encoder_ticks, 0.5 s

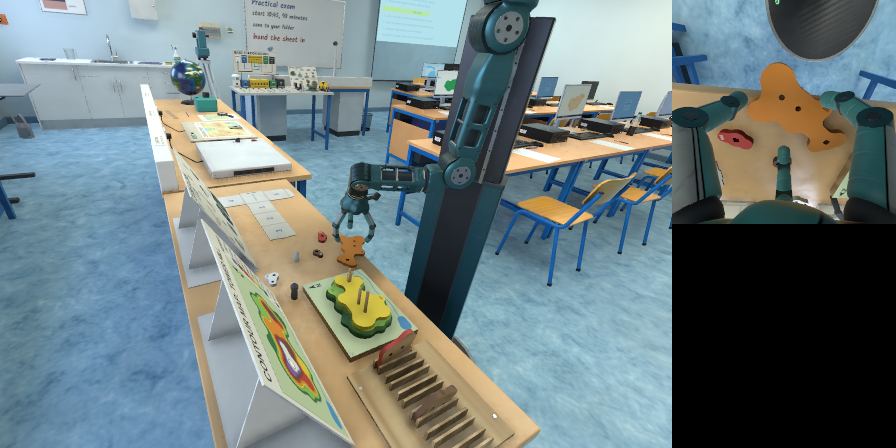R joints 58 -4 93 -40 -88 -93, 168 -273 847, 0 0 -100, 81 58 0, 94, tips 0 -56 153, 48 28 152, -48 27 153. Torso joints 823. Base. Camera 1022 147 1407, -76 -43 -49, -53 85 7
2706,2008,3108,1593,1050,994,94,0,-56,153,48,28,152,-48,27,153,823,0,0,2048

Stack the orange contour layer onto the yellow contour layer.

2704,2014,3045,1591,1088,1036,90,0,-53,153,46,26,153,-45,26,153,823,0,0,2048
